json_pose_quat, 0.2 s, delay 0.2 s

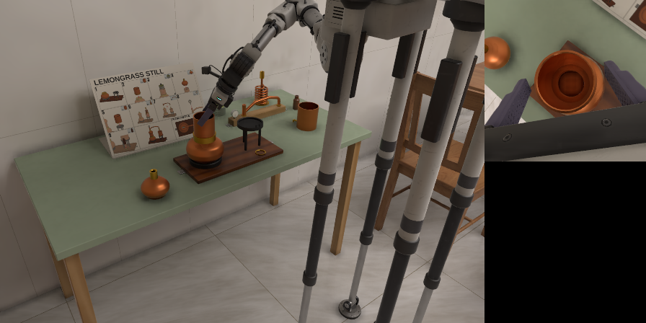R 574 267 915, 40 41 -82, 71 -70 0, 95. Base. Camera -475 978 1493, 65 -55 -52, -64 -77 1
{"arm": {"position": [0.574, 0.267, 0.915], "rotation": [0.117, -0.881, -0.366, -0.277], "gripper": 0.095}, "base": [0.000, 0.000, 0.000]}

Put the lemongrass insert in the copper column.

{"arm": {"position": [0.614, 0.221, 0.959], "rotation": [0.102, -0.906, -0.315, -0.264]}}
